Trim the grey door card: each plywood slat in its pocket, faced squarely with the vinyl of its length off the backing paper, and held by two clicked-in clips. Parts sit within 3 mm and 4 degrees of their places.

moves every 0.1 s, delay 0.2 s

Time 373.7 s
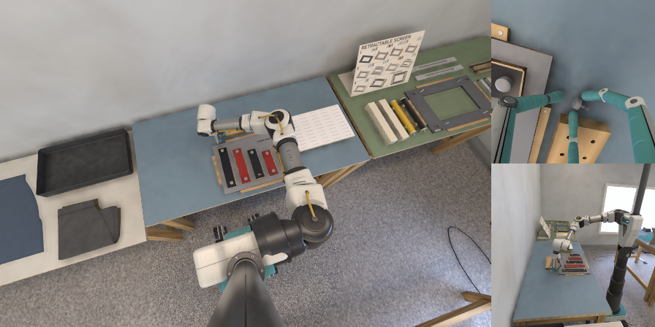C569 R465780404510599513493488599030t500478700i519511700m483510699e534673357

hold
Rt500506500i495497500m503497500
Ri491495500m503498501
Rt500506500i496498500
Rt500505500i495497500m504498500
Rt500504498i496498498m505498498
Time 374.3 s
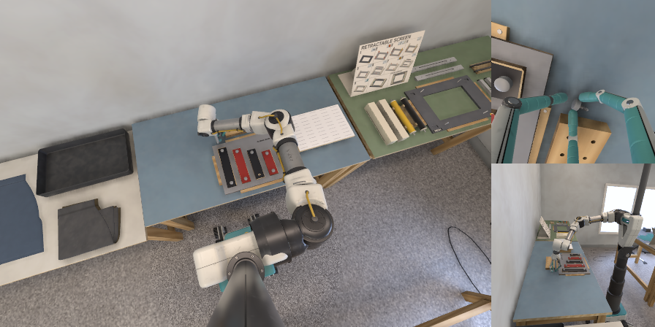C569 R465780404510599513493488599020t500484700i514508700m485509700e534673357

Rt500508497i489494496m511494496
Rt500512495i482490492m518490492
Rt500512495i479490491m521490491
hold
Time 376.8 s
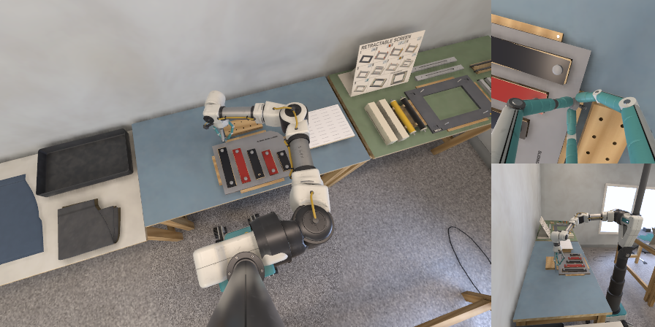C569 R478766389506598480499520598010t500494696i512504698m487505698e550667359

R553501453464505503500
R552502452464505503500e524521492
R552503452465505502500e521521491
R552504452465505502500
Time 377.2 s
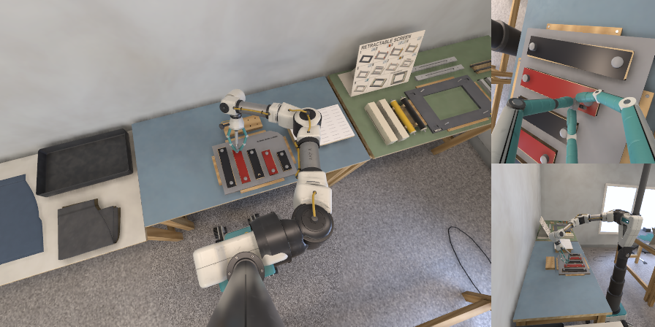C569 R495766372499582443502557582010t500494696i512504698m487505698e561673356

R553504451465504502500
R551505452465504502500
R544510459469503502500
R533514468475503501500
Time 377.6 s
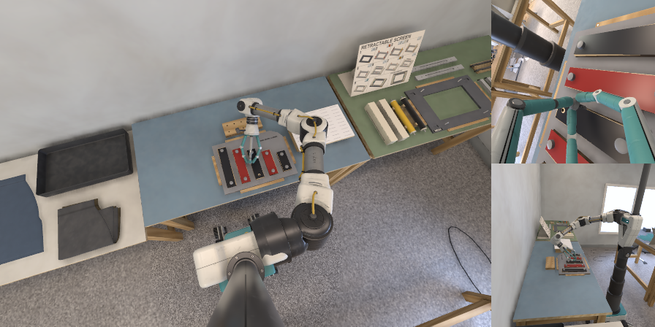C569 R512766354493554416504584554010t500494696i512504698m487505698e568681352

R520512480484502501500
Ri477495491
R502501495497500500500
hold
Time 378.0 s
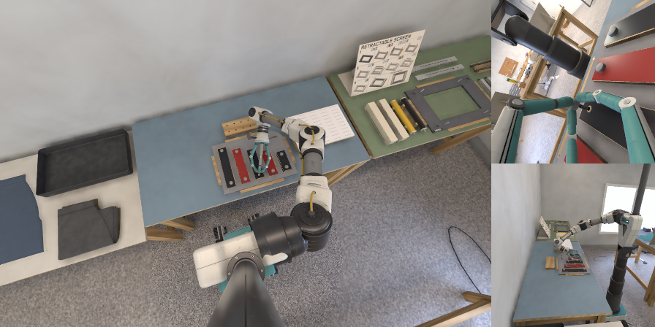C569 R520768345489533406503594533010t500494696i512504698m487505698e567690349

hold
hold
R498503498500499498500
R497506498500499496500
R497507496
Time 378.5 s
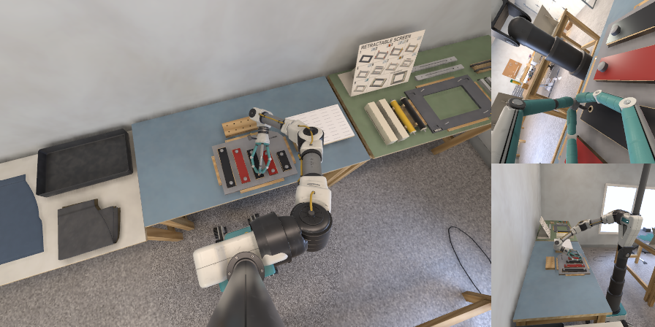C569 R520769345490532406503595532009t500494696i512505698m487505698e566691349

R498505496
R500503495m523494491
R501502495
R500503496
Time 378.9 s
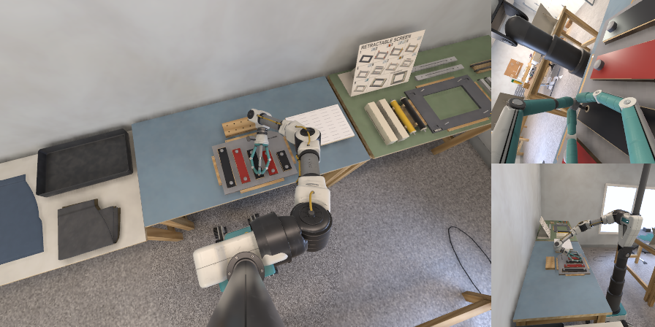C569 R520771344492532406506595532009t500494696i512505698m487505698e564692349

R500503498
R499504499
R499503499
hold
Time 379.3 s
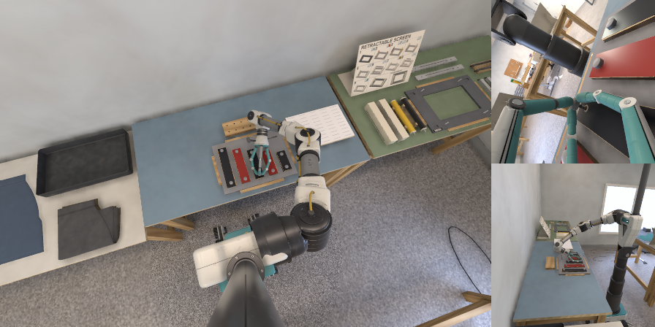C569 R520772344492532406506595532009t500494696i512505698m487505698e563693348

Rt500505498
hold
Rt500505499
hold
hold
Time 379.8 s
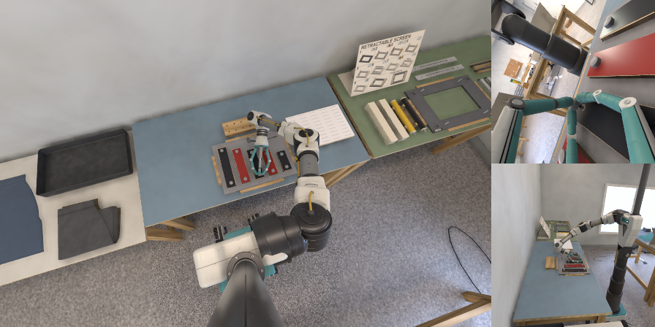C569 R520773344492532406506595532010t500494696i512505698m487505698e563693348

Rt500502499i488497496m512497496
Rt500500499i500500501m500500501
R500498499t500499500i501500500m499500500
R500497499t500498500i501501500m499501500
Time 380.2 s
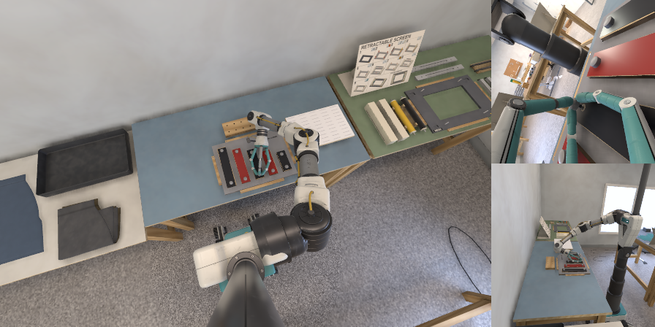C569 R520773344492532406506595532010t500493697i513505698m486505699e563693348

Rt500498500i501501499m499501499
R499495498502501499500t500497500i502502500m498502500e502493504
R499490498510500499500t500491501i504504500m496504500e523476505
R500484497519500498500t500490502e546460504
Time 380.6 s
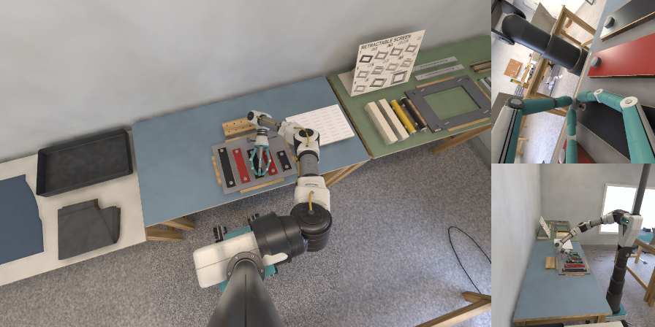C569 R520773344492532406506595532015t500491697i515506699m484506699e563693349

R501482495528500498500t500491502i503503500m499503500e562451499
R501485492533500498500
R500488491535500499500t500497501
R499490491536499499500i500501501
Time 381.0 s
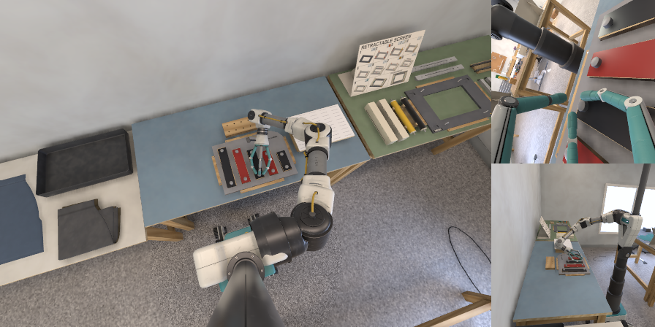C569 R521770344493553415509585552029t500480699i519510699m481511699e580678349

R498491491536499499500
R498491491535499498500
R498492491531500499500
R498494492526500499500
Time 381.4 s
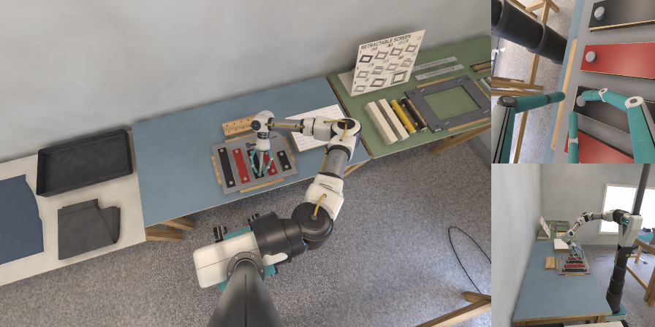C569 R521770344496582443510557582031t500478699i519511700m481511699e597668343

R497495495517500500500
R498497497
hold
hold
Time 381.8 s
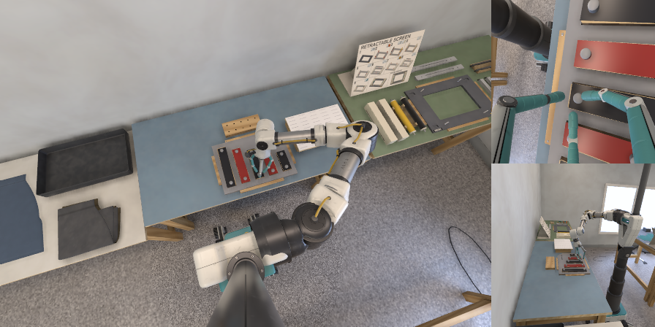C569 R520769344497595468510532594031t500478699i519511700m481511699e603665339

hold
R499501498t500502500i497498499m501499500
R499502498t500505500i495497499m503498500
R499504499i495497500
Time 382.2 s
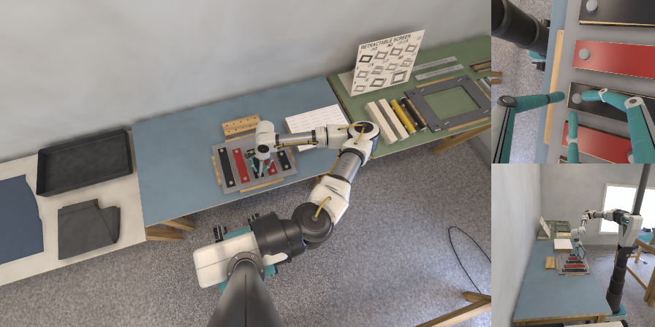C569 R520769344497595469510531595028t500479699i518510699m482510699e603665339

R500504499t500505500i496498500m503498500
R500504499t500504500i496498500m503498500
R499504499t500504500i496498500m503498500
R499504499t500504500i496498500m503498500
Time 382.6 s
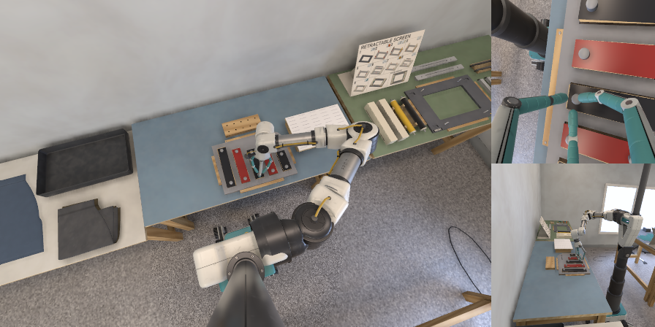C569 R521771344497595469510531595018t500485699i513507699m485508699e603666339

R499504499t500504500i496498500m503498500
R499508498t500504500i496498500m503498500
R499512498t500504500i496498500m503498500
R500515498t500504500i497498500m503498500
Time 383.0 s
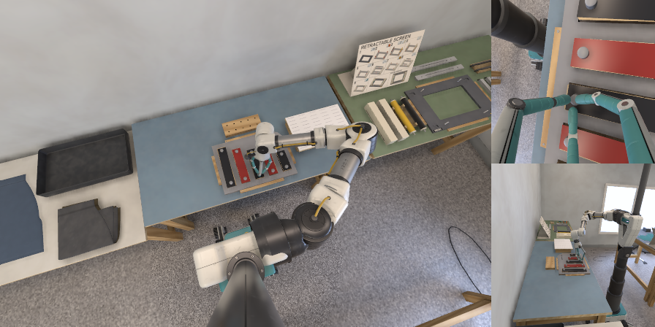C569 R520773344497595469510531595008t500490699i508505699m489506699e602667339

R501518496t500504500m503498500e499505500
R502517495t500505500e499505500
Rt500501500e499504500
Ri500503503m504501501
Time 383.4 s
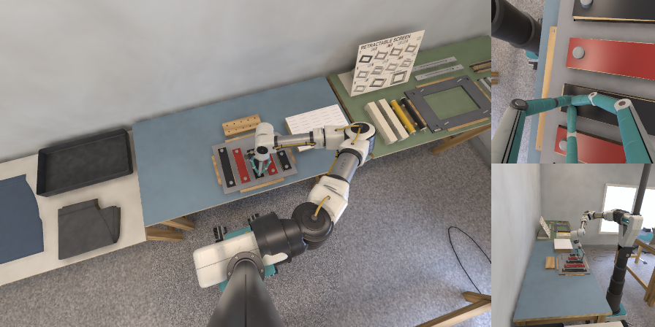C569 R520774346496595470510530595003t500491700i505500696m490503698e602668341

hold
Rt500501499i504506503m500504501
Rt500509497i495501500m509499498
R502512492t500506497i497503500m506500498
R502506492t500495500i507508503m497505501
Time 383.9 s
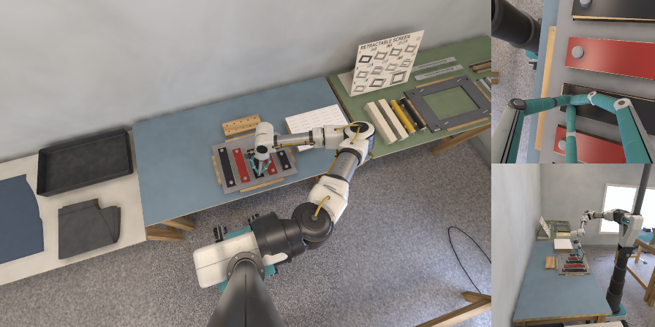C569 R520774347496595470510530595004t500490699i505499696m490502698e601668341

R504495495t500484501i518514504m487511502
R505481499t500479501i521516504m483513502
R507466507i523517505m484510502
R509452515i509506501m494504500
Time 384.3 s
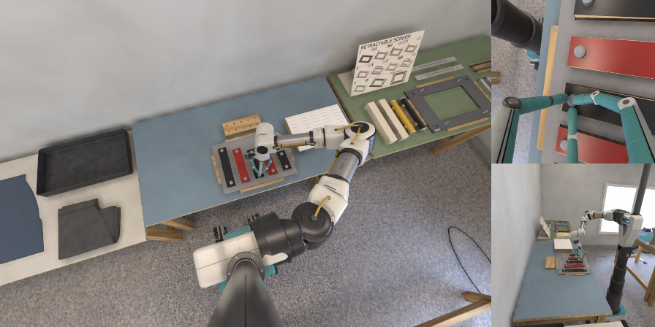C569 R521773345497595469510531595033t500476700i519510699m480511699e602667339

R511446521i502501500
R512443523i498499500e513474493
R513443525e511473494
R513443525
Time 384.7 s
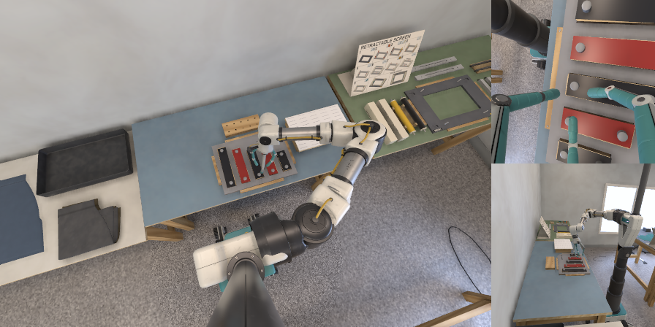C569 R524757351497595470510531595049t500469699i527516699m474515699e606660337

R512447523
R510454519
R507466513
R504480507
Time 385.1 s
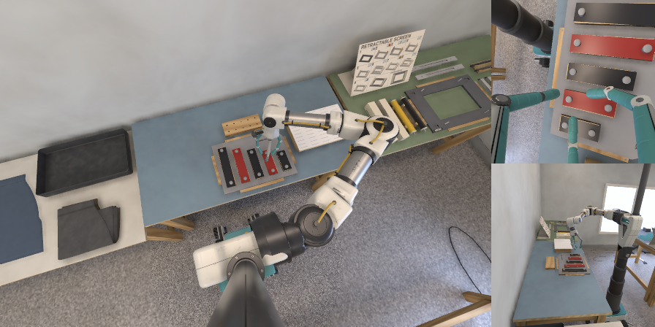C569 R529739359497595470510531595048t500469699i526516700m474515699e608652335

hold
hold
hold
hold
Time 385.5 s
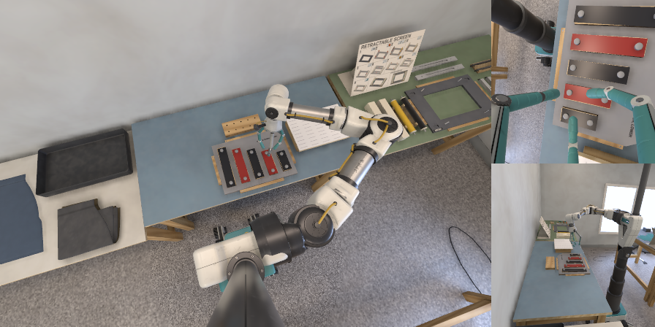C569 R530734361497595469510531595048t500469699i526516700m474515699e609650335

hold
hold
hold
hold
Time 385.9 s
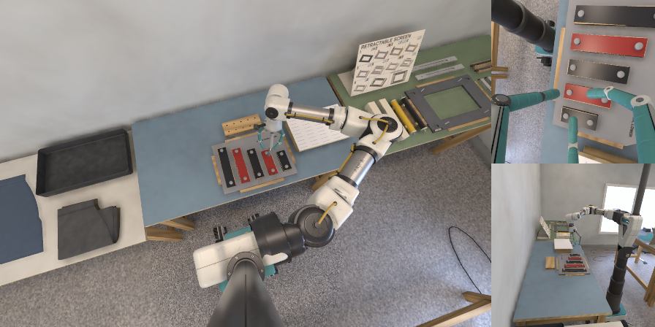C569 R530734361497595469510531595048t500469699i526516700m474515699e609650335

hold
hold
hold
hold
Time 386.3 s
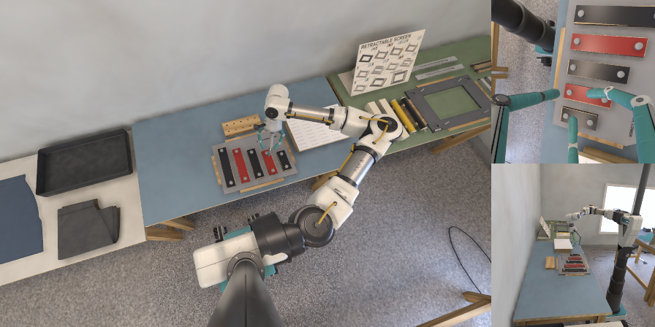C569 R530734361497595469510531595048t500469699i526516700m474515699e609650335

done
